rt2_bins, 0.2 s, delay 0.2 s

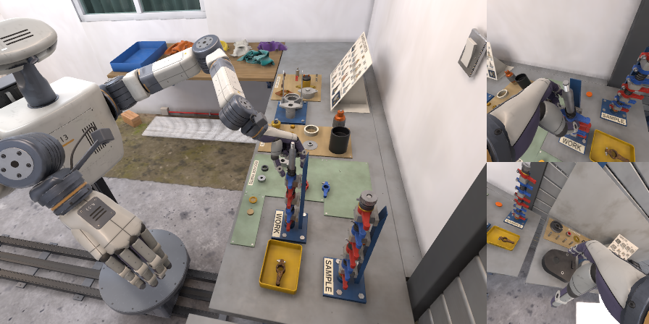R 589 -211 404, 0 0 -100, 100 0 0, 96, tips 15 -12 123, 21 106 124, 4 106 125, -13 107 122, -28 104 102. L 707 221 275, 41 -28 -87, -57 -82 0, 32, tips 15 -14 124, 15 -80 126, 7 -43 72, -9 -40 63, -21 -39 56. Camera 906 -331 833, -41 62 -67, 87 48 -9

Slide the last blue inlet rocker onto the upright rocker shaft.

0 128 128 128 128 128 128 0 128 128 128 128 128 128 128 128 128 128 128 128 128 128 128 123 132 137 128 128 128 169 128 128 128 128 128 128 128 128 128 128 128 128 128 128 129
